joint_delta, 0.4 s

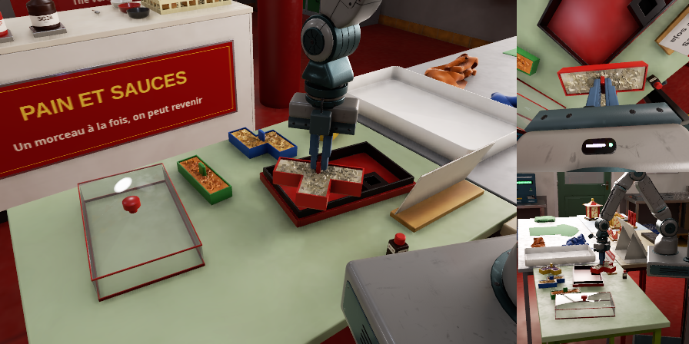R joints -15 28 10 124 -8 29 57, 435 163 140, -1 1 -100, -45 -89 -1, 8. Torso joints 583. Base. Camera -152 379 536, 82 -14 -56, -19 -98 -2

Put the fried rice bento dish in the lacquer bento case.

R571526437441553528546492 B500500500
